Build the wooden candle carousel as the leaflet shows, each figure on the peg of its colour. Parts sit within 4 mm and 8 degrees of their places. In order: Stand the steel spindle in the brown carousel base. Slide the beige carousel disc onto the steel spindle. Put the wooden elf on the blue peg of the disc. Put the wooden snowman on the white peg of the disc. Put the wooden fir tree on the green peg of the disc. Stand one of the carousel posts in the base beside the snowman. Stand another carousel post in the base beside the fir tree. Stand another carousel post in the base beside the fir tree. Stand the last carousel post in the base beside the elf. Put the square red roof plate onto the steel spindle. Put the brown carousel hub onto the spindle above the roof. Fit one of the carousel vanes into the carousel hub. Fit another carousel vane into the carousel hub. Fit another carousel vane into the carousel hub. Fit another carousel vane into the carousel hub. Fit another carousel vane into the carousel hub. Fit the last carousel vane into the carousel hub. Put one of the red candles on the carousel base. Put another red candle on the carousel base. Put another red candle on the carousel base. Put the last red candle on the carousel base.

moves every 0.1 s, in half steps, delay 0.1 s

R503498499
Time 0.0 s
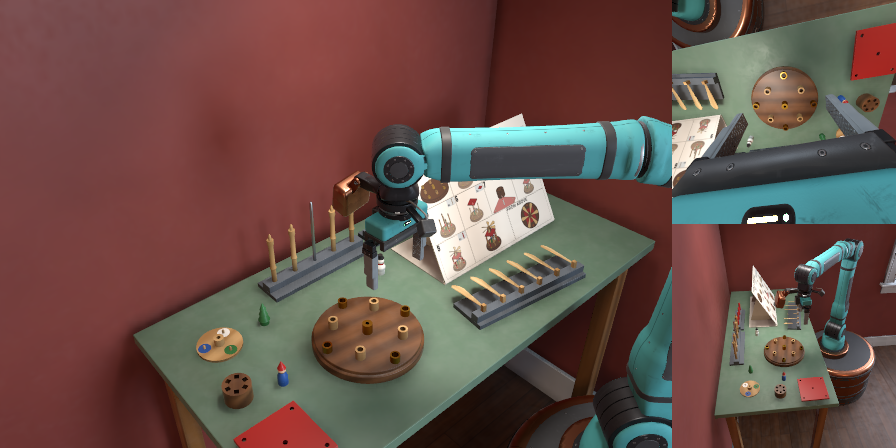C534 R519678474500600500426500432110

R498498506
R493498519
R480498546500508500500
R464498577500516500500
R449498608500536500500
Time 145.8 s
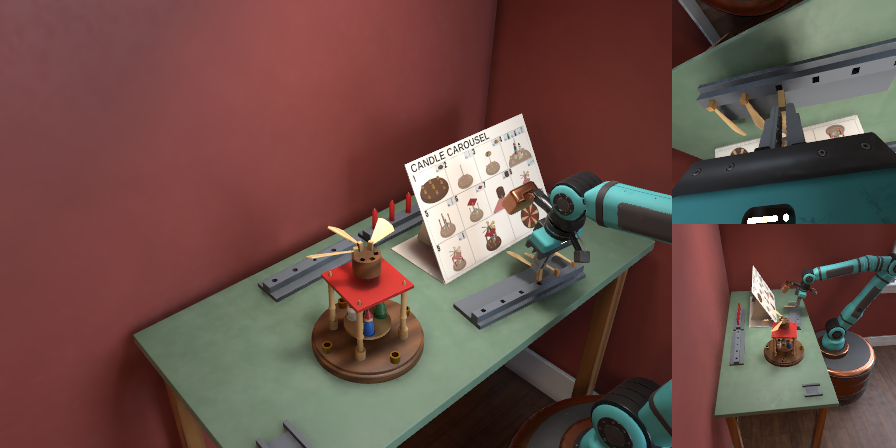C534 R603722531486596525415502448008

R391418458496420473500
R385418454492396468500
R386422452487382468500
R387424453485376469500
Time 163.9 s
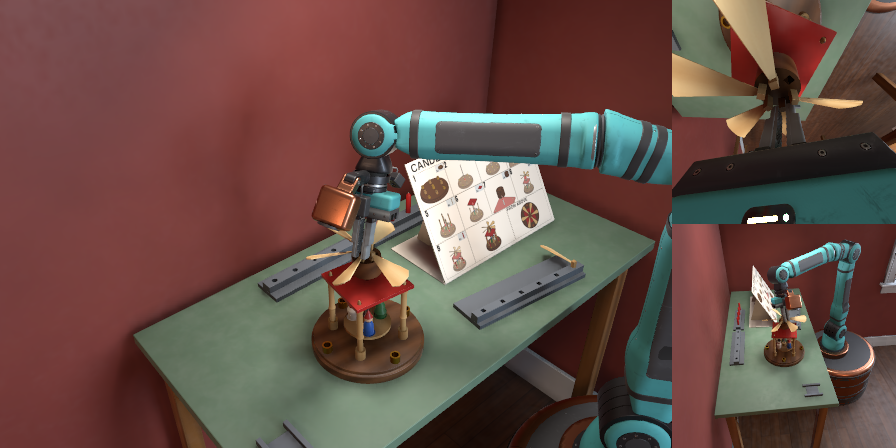C534 R503680488485593468589499453016

hold
hold
hold
R504488500
R504476500
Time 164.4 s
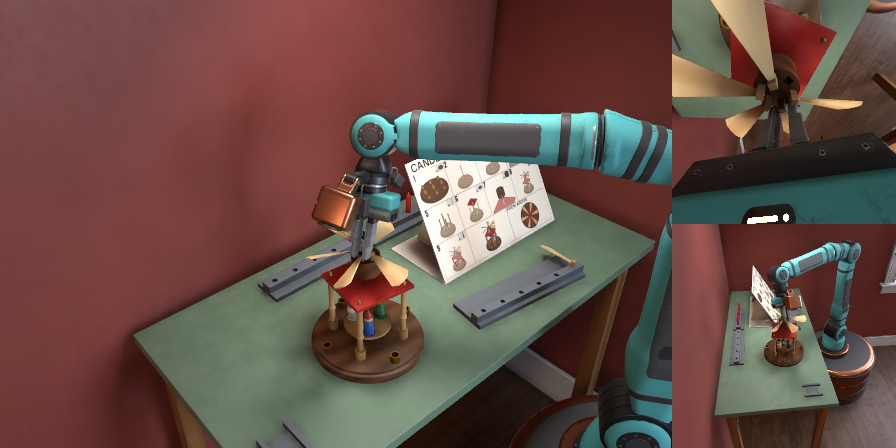C534 R503680488485593468589498453013

R509450504500502500500
R522424510498506499500
R540402516499516494500
R560388525499530490500
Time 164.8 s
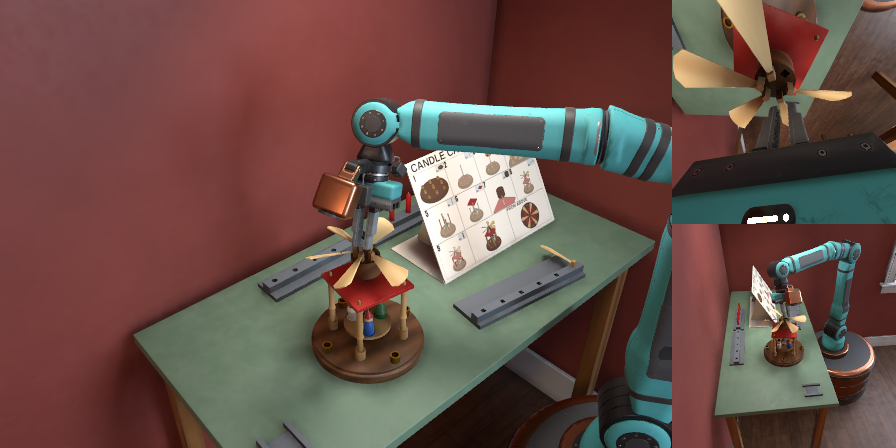C534 R504673489485593468588498452013

R578390534499550483500
R599400545498574477500
R617420552495596471500
R628440556495614468500
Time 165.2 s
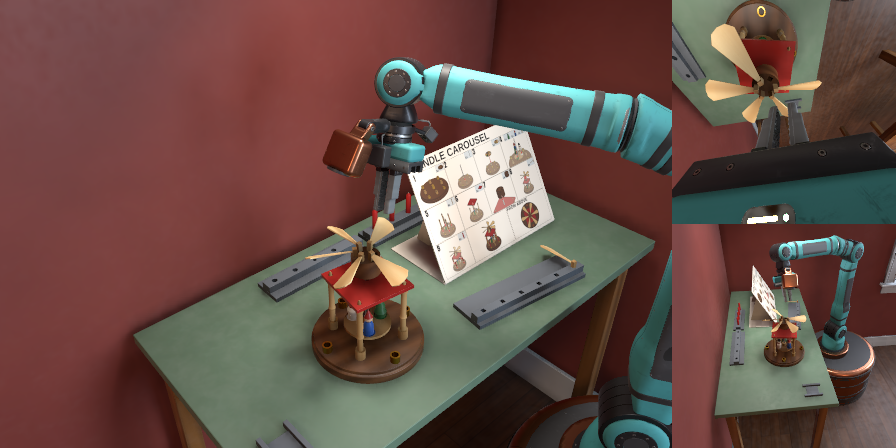C534 R516657494484594471570490430013

R633458560495626468500
R633472560495634468500
R635480561495638468500
R635486561495638471500
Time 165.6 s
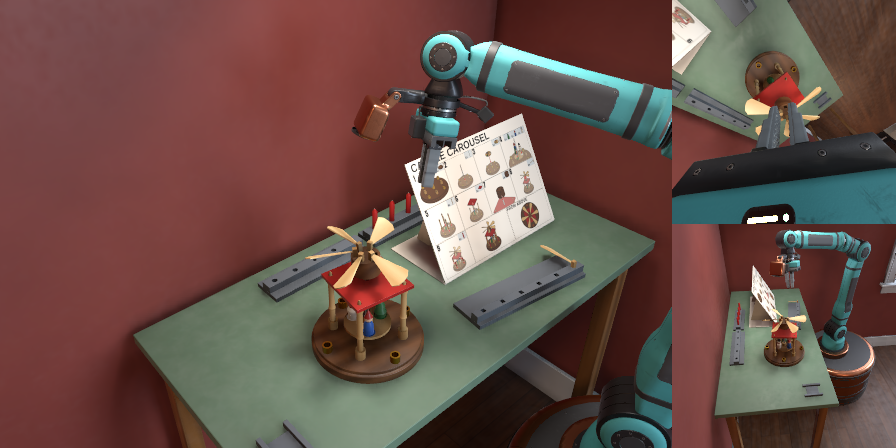C534 R537650504484596478508479402013

R633492562496638473500
R635498561495640478500
R633506560496640481503
R633512560496640483500
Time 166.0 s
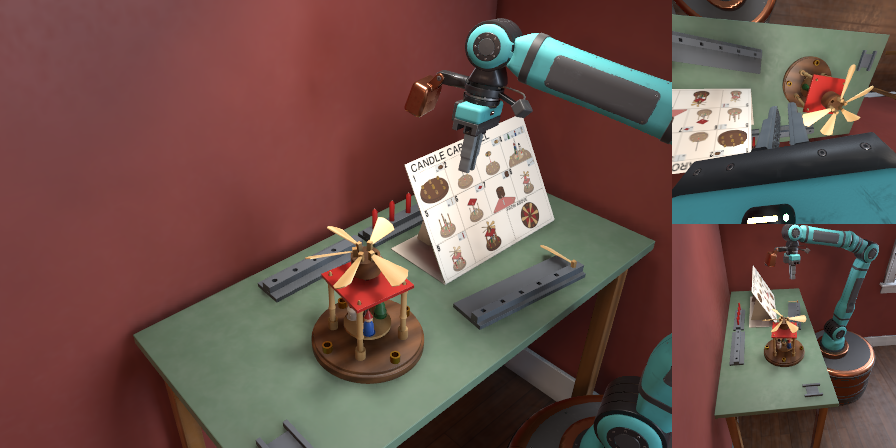C534 R557649514484598487436479426014

R633520560495640485500
R630528560495640490500
R628540559495642492500
R623550556496642495500
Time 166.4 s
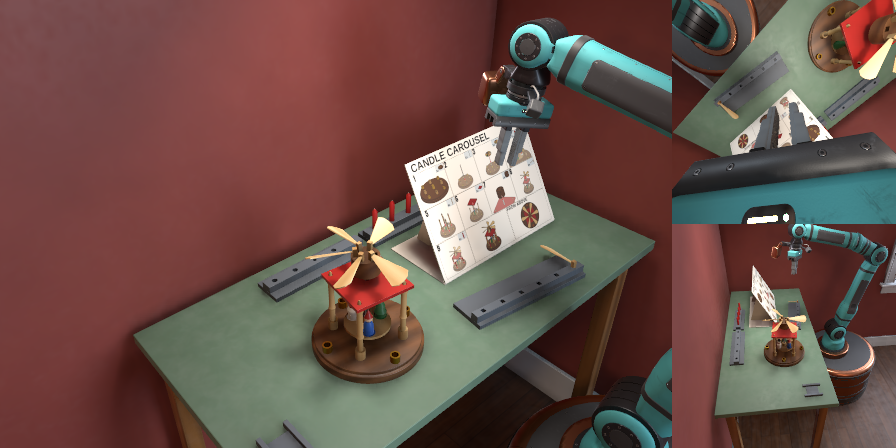C534 R578652523484599495402484492016

R620562554497642498503
R614574552494640501500
R606586550494640506500
R598596547495640508500
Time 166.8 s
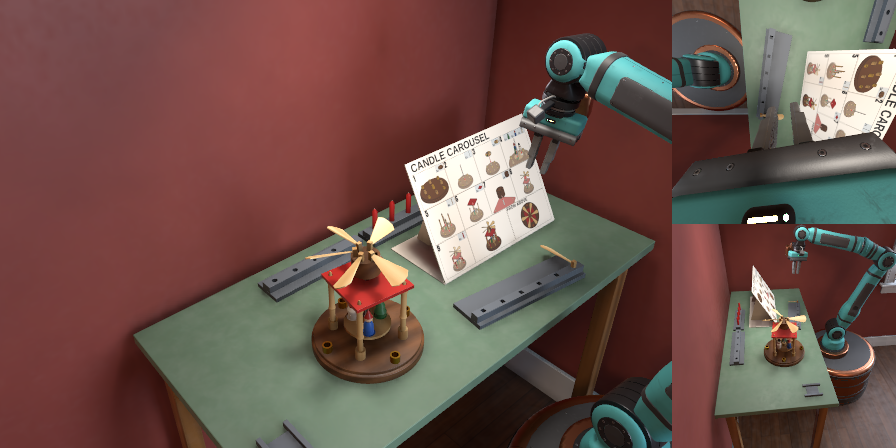C534 R596661532484599504424485563019

R590606544495640511503
R584614540494640513500
R578620538495640516500
R573624535494640520500
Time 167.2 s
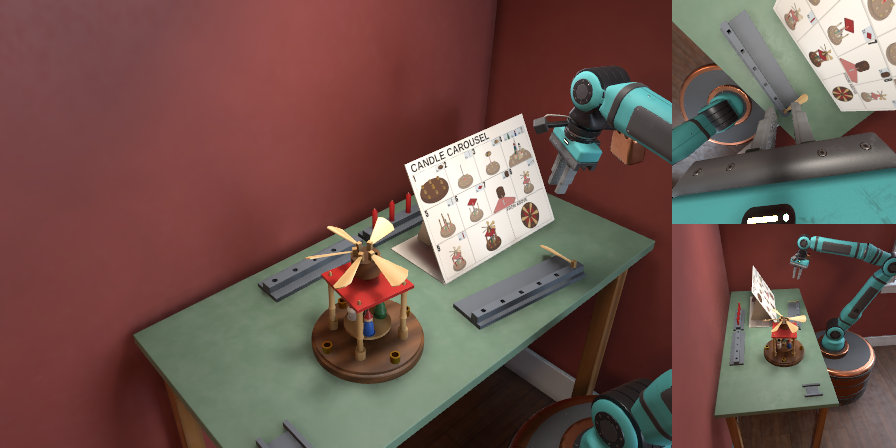C534 R610678538484598513490486598022

R573630535496636521500
R574642533495630523500
R570648531495614523500
R560650525497590519500
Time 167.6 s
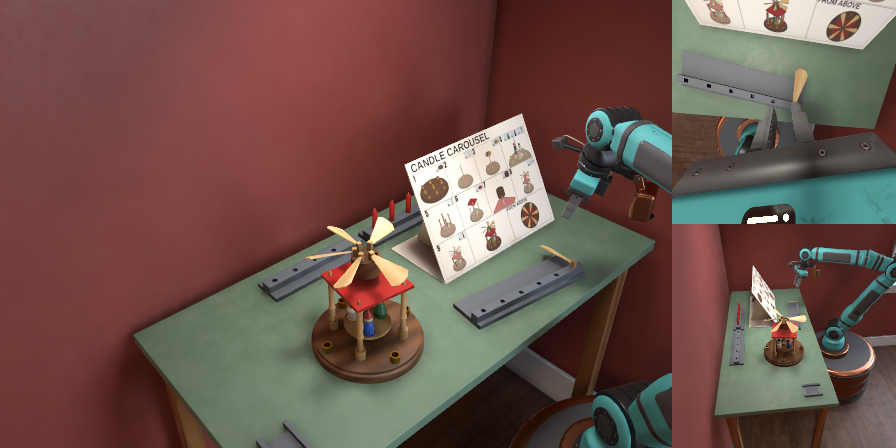C534 R621698544485596522560492580022

R546638518499562513500
R531622508500538507500
R516596501500520504500
R508568498
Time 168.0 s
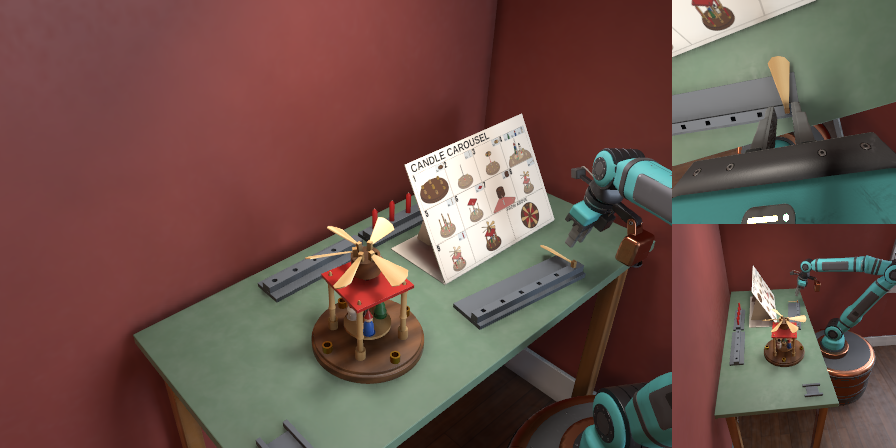C534 R628720546485595526584499554022

R504540498
hold
hold
hold
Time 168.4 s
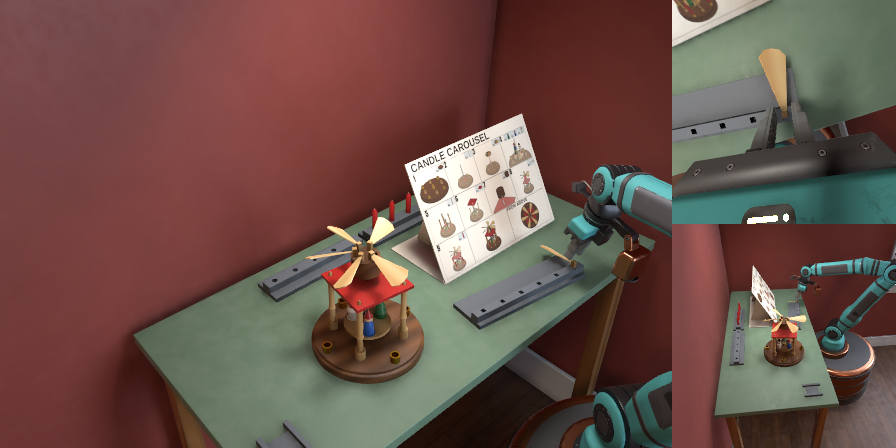C534 R629727546485595526585499552022

hold
hold
R500500500
hold
R499500502
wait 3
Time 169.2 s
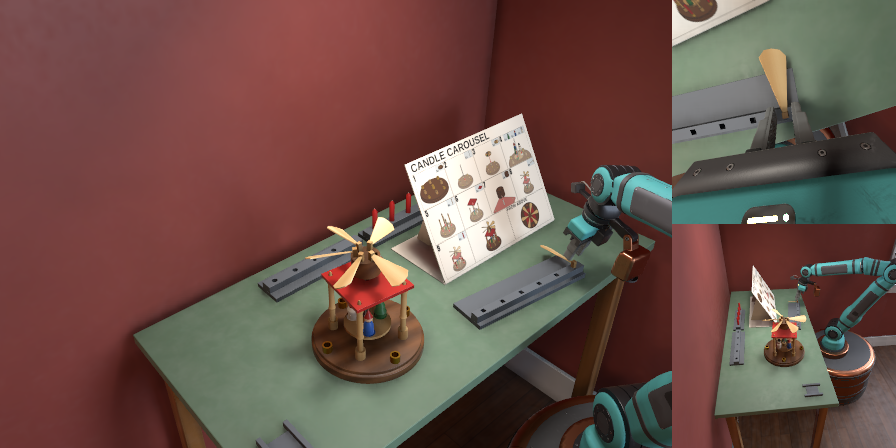C534 R629727546485595526585499552022

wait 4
R499508497501502503500
R500518496502502504500
R500524496
R502522497
R501514498
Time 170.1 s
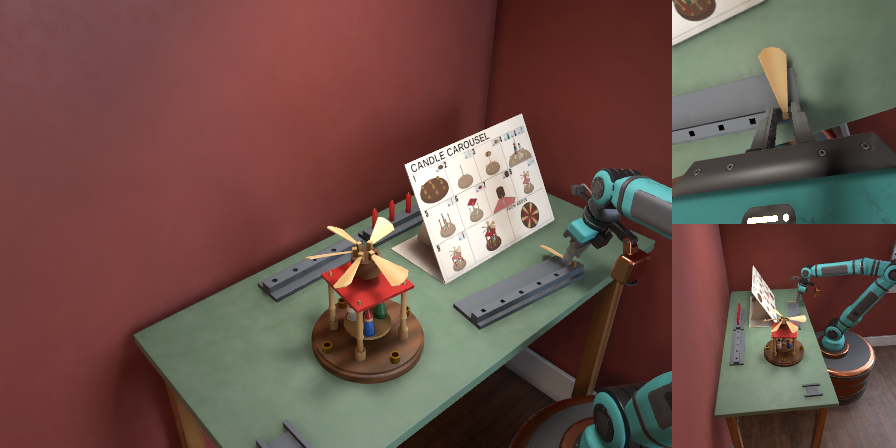C534 R629729546484595527586500551022

hold
hold
hold
R501500498500500500478
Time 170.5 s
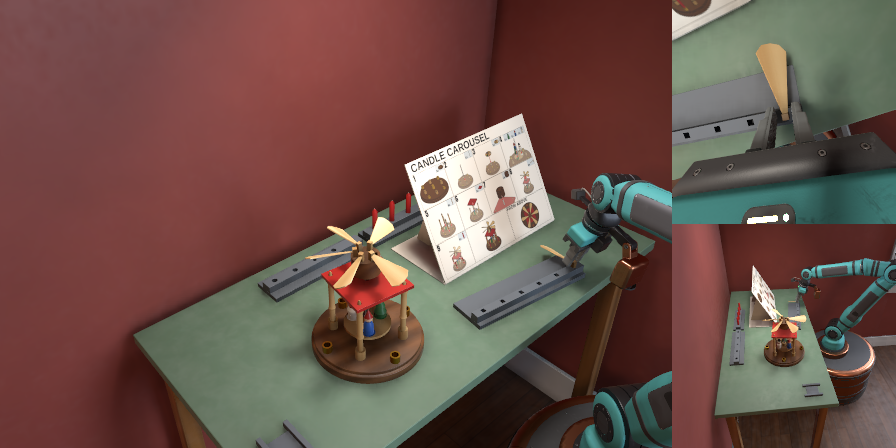C534 R629731546484595527586500551022

hold
hold
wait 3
R502486501
R500470500
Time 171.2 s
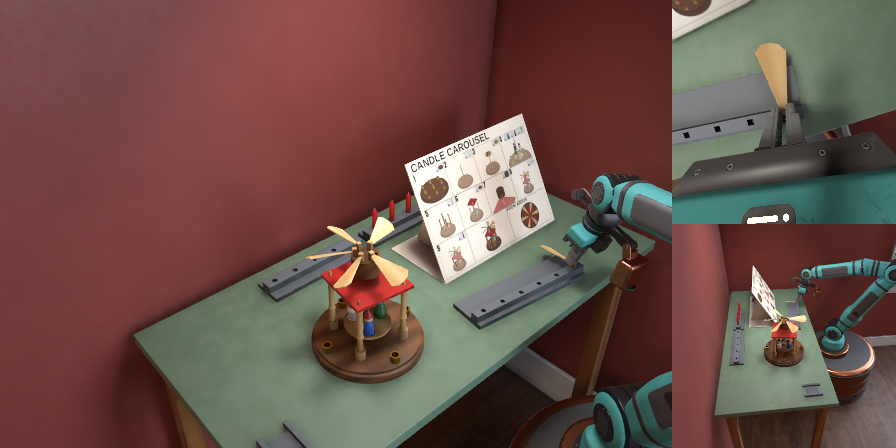C534 R629731546484595527586500551008

R500446500
R497428501500496500500
R492414497501490498500
R484408492502482494500
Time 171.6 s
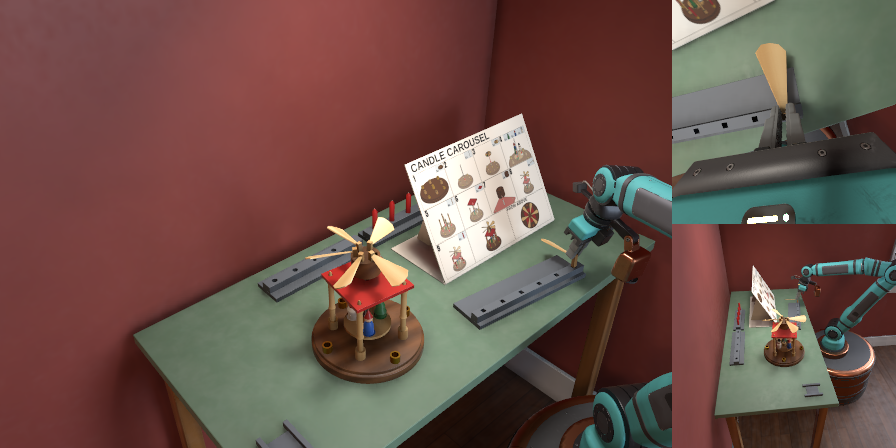C534 R629725546484595527586500551008

R461410479504466486500
R440412468504450479500
R423422460506432473500
R417432458505418470500
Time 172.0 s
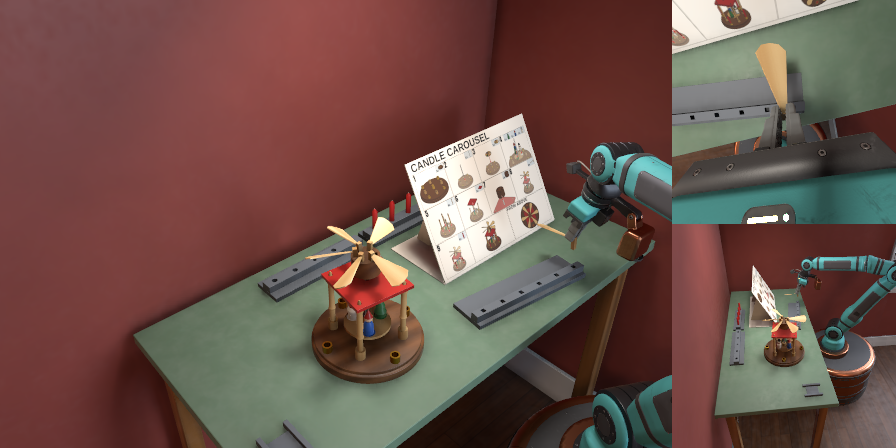C534 R624711543486595526577494563008

R414440456505406467500
R412446455501398465500
R409446453501392462500
R406448451499386461500
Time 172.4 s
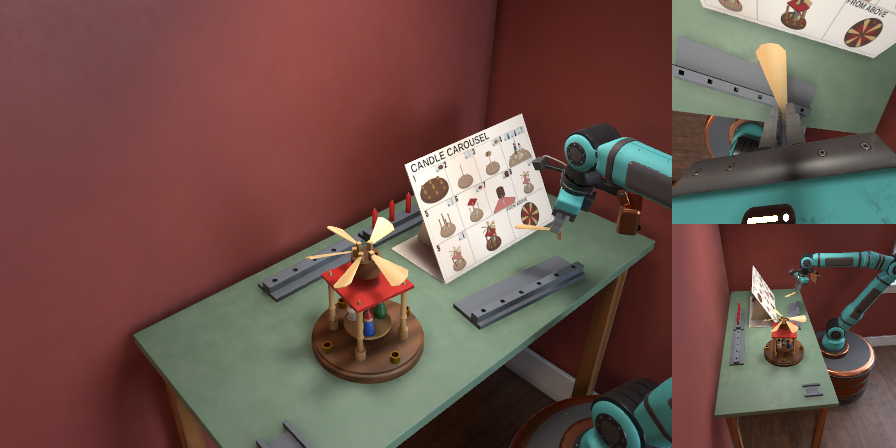C534 R611700537492597524538481591008

R402448449496382462500
R398448448493376462500
R394448446490374460500
R393448445487370461500
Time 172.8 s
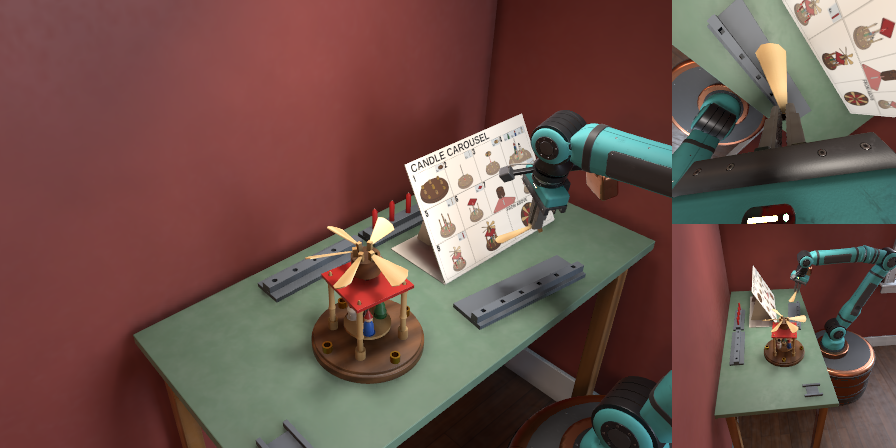C534 R596692529500598520474481595008

R392448442484370461500
R392448442481370464500
R390448441477370466500
R389450443474370467500
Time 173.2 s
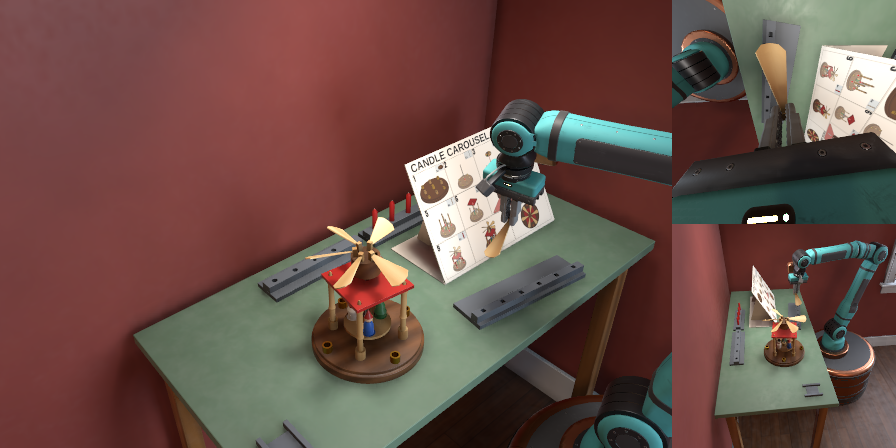C534 R579684520509598516416499555008

R389450443472370470500
R389452443469372470500
R389452443466372471500
R389454443464372472500
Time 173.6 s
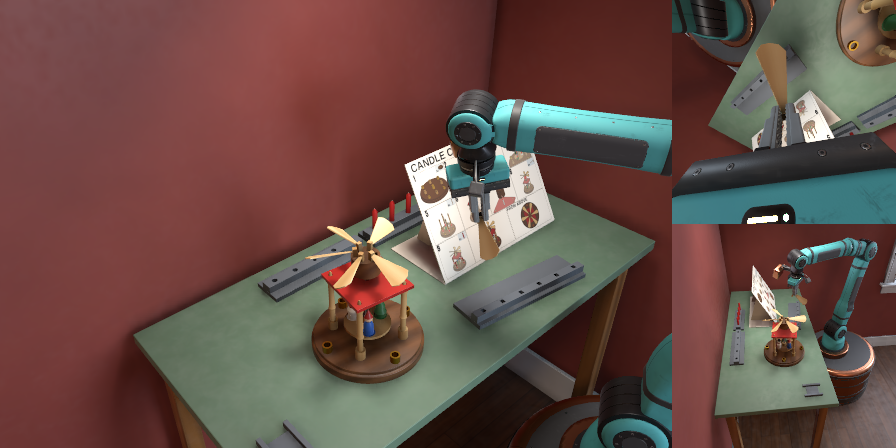C534 R562676512517598512403519487008

R388456444461372472500
R386458445457374475500
R382462447456376476500
R379470451458388480500
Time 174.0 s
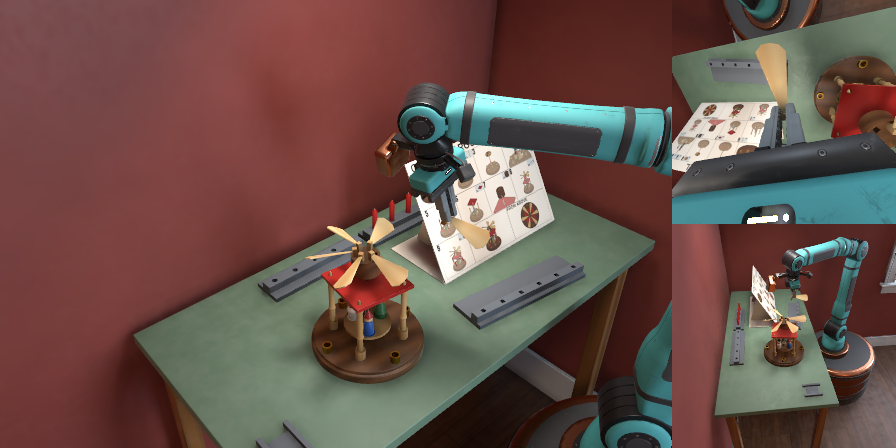C534 R545669503526596508438523425008

R381480456460404484500
R386500467467426488500
R394520479475446491500
R413538491484466495500
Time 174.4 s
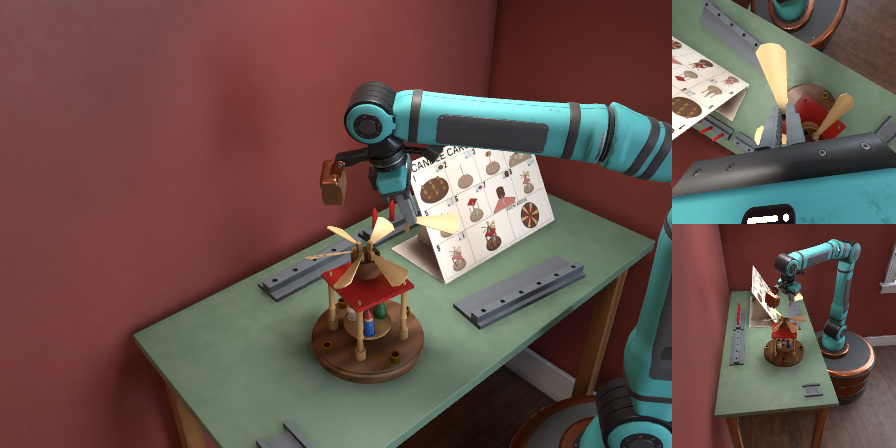C534 R526665496533594504490508401008

R434546495491480496500
R461542498496490500500
R482534498
R496522500
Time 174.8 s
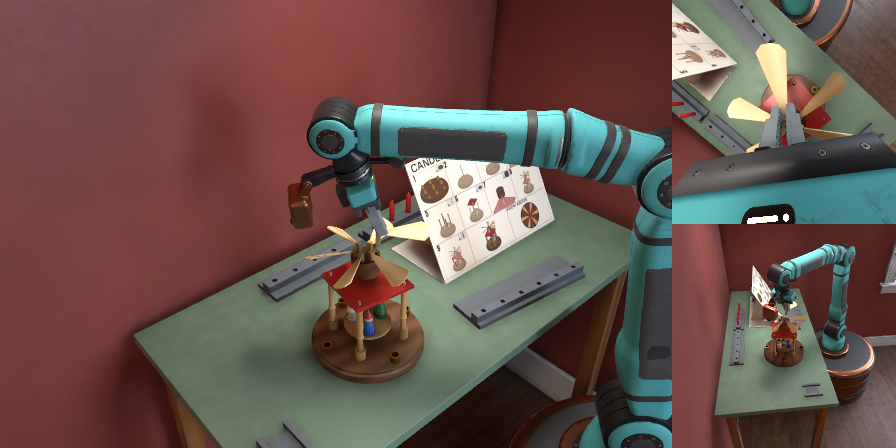C534 R513671495535594502506500400008

hold
hold
hold
hold
